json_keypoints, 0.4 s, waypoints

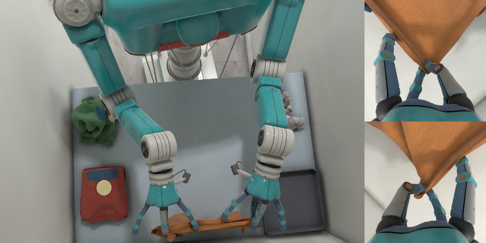R 612 -189 1165, 93 -14 -33, 33 -3 94, 0, tips 0 -5 121, 76 0 122, 0 9 123, -75 0 122. L 644 31 1166, 86 -39 -32, -32 6 -94, 0, tips 0 5 125, 76 0 122, 0 -6 128, -75 0 122. Base. Camera 456 -111 1932, -13 3 -99, 22 98 0
{"right": {"points": [499.9, -171.7, 1203.9, 608.8, -188.6, 1155.2, 615.3, -189.3, 1174.1], "thumb": [0.0, -4.7, 120.6], "index": [75.7, 0.0, 122.0], "middle": [0.0, 8.7, 122.7], "ring": [-75.4, 0.0, 122.0]}, "left": {"points": [540.1, 77.6, 1204.3, 640.6, 31.6, 1156.4, 647.0, 30.3, 1175.2], "thumb": [0.0, 4.5, 125.0], "index": [75.8, 0.0, 122.1], "middle": [0.0, -6.2, 127.8], "ring": [-75.0, 0.0, 122.2]}, "base": [0.0, 0.0, 0.000]}

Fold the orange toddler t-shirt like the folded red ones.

{"right": {"points": [449.2, -164.2, 1177.1, 552.3, -180.9, 1117.2, 560.7, -182.0, 1135.3], "thumb": [0.0, 22.7, 94.5], "index": [76.1, 0.0, 121.3], "middle": [0.0, -31.2, 78.7], "ring": [-75.3, 0.0, 122.0]}, "left": {"points": [487.7, 80.4, 1177.1, 584.2, 39.5, 1117.8, 592.7, 37.8, 1136.4], "thumb": [0.0, -32.2, 90.1], "index": [76.2, 0.0, 121.9], "middle": [0.0, 48.2, 67.3], "ring": [-74.9, 0.0, 122.3]}}
